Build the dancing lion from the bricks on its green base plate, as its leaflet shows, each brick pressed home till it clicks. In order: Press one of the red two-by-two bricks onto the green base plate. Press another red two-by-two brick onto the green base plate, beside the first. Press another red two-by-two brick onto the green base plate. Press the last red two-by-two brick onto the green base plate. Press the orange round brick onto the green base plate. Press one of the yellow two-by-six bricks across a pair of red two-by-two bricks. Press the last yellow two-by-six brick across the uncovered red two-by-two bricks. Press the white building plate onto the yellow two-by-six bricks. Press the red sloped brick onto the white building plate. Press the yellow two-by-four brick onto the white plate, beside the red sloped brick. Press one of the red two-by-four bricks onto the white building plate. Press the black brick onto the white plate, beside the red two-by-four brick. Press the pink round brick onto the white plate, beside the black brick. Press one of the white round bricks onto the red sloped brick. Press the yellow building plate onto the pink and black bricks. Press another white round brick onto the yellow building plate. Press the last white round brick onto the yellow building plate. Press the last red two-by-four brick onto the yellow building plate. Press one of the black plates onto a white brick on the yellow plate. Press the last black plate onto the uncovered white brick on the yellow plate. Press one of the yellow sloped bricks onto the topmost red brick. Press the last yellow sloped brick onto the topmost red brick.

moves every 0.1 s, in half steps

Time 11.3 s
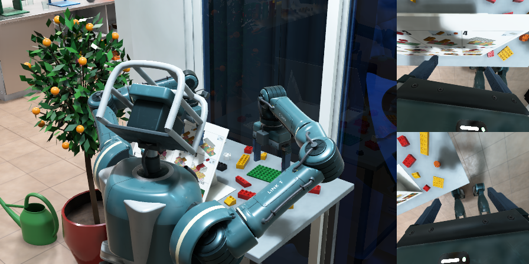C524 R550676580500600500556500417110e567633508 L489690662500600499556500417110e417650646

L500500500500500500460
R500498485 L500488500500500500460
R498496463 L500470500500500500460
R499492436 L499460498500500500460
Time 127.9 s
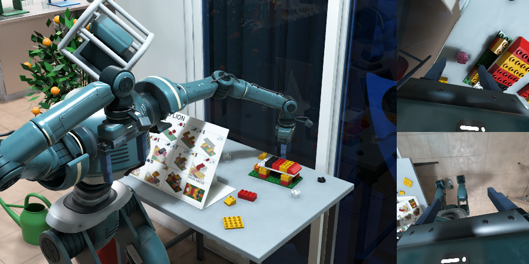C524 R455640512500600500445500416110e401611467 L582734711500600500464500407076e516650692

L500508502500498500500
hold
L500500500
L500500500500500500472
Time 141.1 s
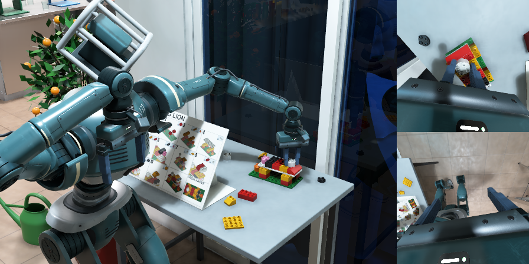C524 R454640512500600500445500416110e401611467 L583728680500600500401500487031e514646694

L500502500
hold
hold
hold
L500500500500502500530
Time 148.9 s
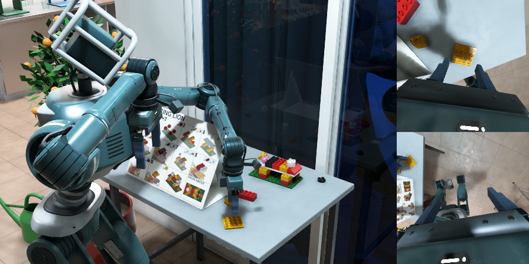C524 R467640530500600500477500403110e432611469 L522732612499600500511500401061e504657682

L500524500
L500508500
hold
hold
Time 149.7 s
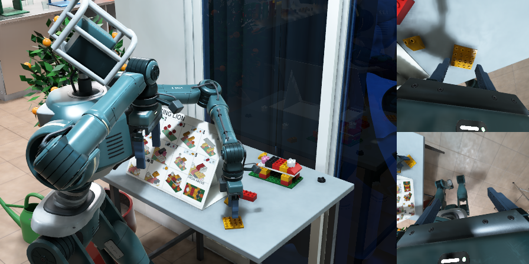C524 R467640530500600500477500403110e432611469 L522735612500600500511500401061e505653680

Le511460487
L502500501
hold
hold
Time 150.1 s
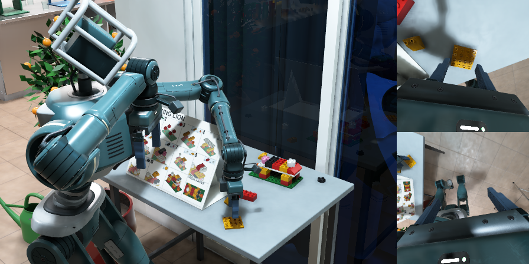C524 R467640530500600500477500403110e432611469 L522735612500600500511500401061e506648678

hold
hold
L498500499
L497500497501502498500
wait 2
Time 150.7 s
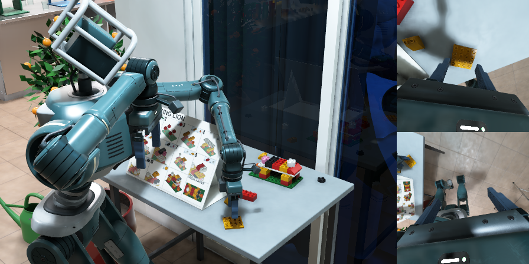C524 R467640530500600500477500403110e432611469 L522735612500600500510500401061e507648678

hold
L500528500e502508492
L500552500e504518487
L499550502e502524488
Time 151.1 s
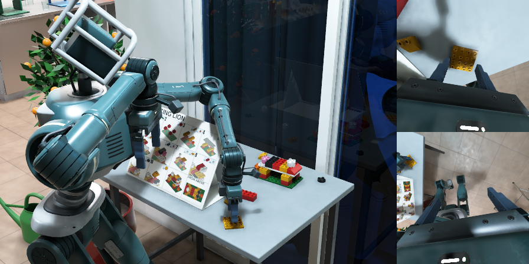C524 R467640530500600500477500403110e432611469 L522741612500600500510500401061e507650676

L500528500e499518496
L500514500e501506496
L500512500e501506498
L502506501e500502500
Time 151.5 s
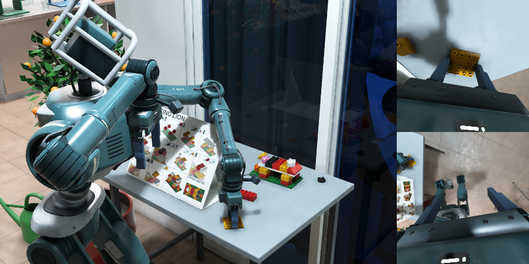C524 R467640530500600500477500403110e432611469 L522745612500600500510500401061e507653675

hold
hold
hold
L499502502500498500460
L500502500500498500460
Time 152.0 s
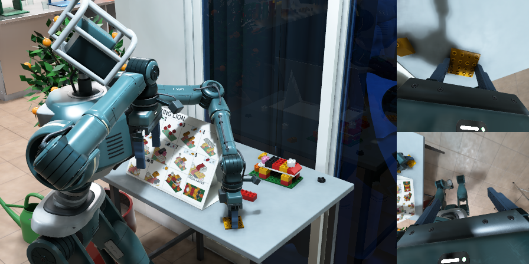C524 R467640530500600500477500403110e432611469 L522745612500600500511500401058e507653676

L500502500500500500460
L500502500502500501490
L500488500502500501490
L500466500500500500490
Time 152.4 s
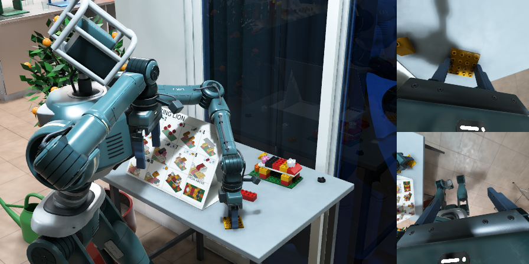C524 R467640530500600500477500403110e432611469 L522745612500600500511500401057e507653676

L505440510500494500500
L510422526499484502500
L522424549499478502500
L536440572500476500500e470462562
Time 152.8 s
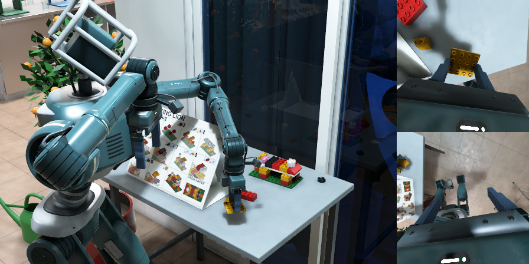C524 R467640530500600500477500403110e432611469 L524730617500600500520500402057e504646683

L543460589500474500500
L547476597500474500500
L546486599500474500500
L549486598500474500500
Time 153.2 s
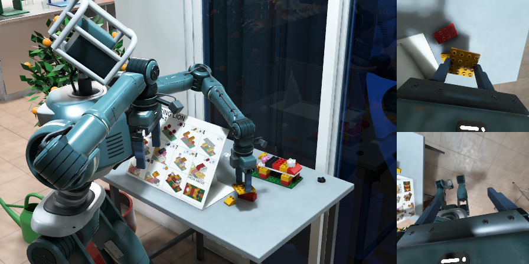C524 R467640530500600500477500403110e432611469 L534724636500600500538500407057e496642696

L549486598500474500500
L548486599500476500500e469490530
L548488599500476500500
L549486598500474500500
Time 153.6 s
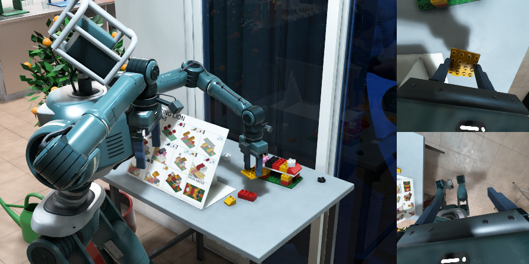C524 R467640530500600500477500403110e432611469 L544721657500600499554499416057e490641703

L547488597502474501500
L546488599502474501500
L547488597500476500500
L547490597501476498500
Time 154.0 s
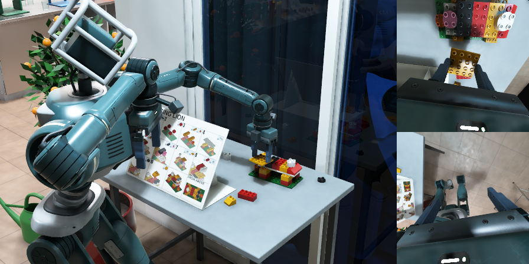C524 R467640530500600500477500403110e432611469 L554719677499600499569500427057e488642705

L545496590501476498500e511502491
L538506577500478500500e518502485
L528518555500484500500
L517528531503492499500
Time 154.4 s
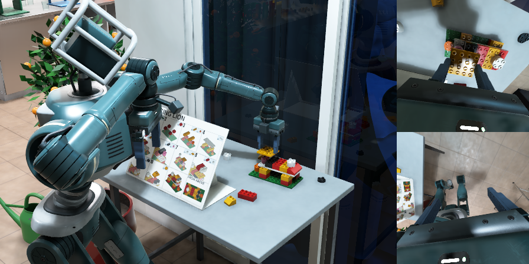C524 R467640530500600500477500403110e432611469 L562720694499600499579500439057e491644702

L507526511503496499500
hold
hold
hold
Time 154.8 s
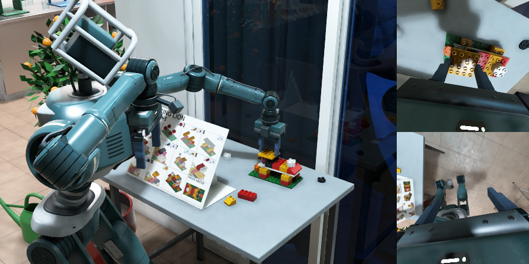C524 R467640530500600500477500403110e432611469 L563723695500600500580500440057e492645701

hold
L501506498
L501512498
L501514498500502500500
L501512498
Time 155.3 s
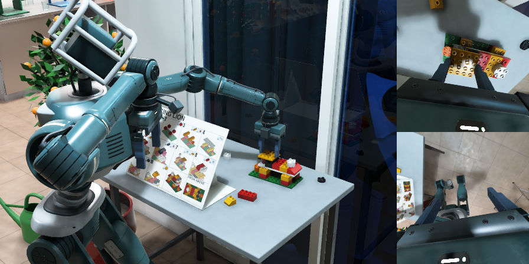C524 R467640530500600500477500403110e432611469 L563725695500600500580500440057e492646701

hold
L500502500
hold
hold
L500500500501500498500
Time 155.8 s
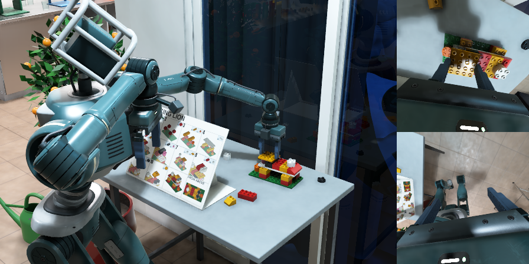C524 R467640530500600500477500403110e432611469 L563726695500600500579500439057e492646700

hold
L499504502
L499510502
L500518500
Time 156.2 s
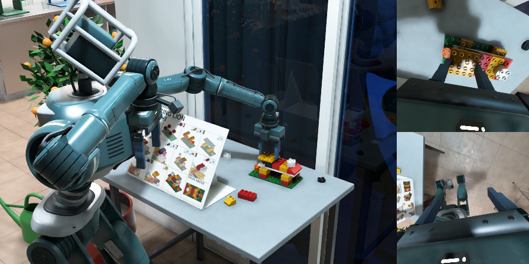C524 R467640530500600500477500403110e432611469 L563727695501600501580500439057e492647701

L501524498
L501534498
L501542498
L500544500498500499500
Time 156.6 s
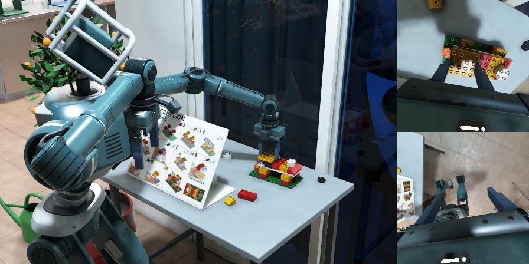C524 R466640530501600500477500403110e432611469 L563727695501600501580500440057e493647700

hold
hold
hold
L501546498
L501550498
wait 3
L501554498
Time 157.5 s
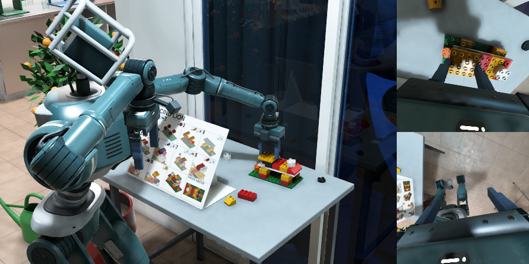C524 R466640530501600500477500403110e432611469 L563727695501600501580500440057e493648700

L501558498
hold
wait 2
L501544498
L501530498
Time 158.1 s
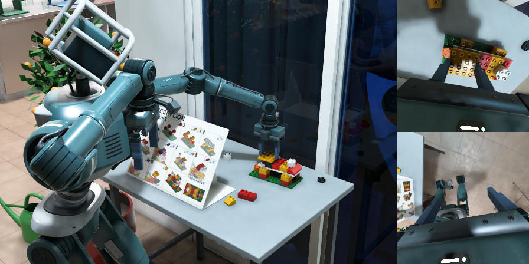C524 R466640530501600500477500403110e432611469 L563727695501600501580500440057e493648700

L501516498
L501504498
L501500498
hold
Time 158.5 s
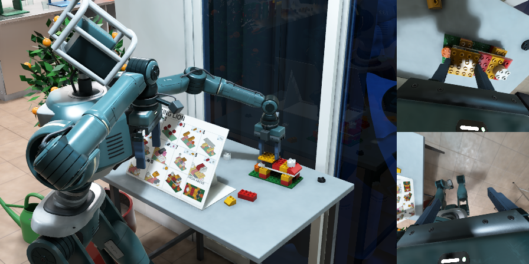C524 R467640530500600500477500403110e432611469 L563727695501600501580499439057e492647701

hold
hold
L500496500
L500492500
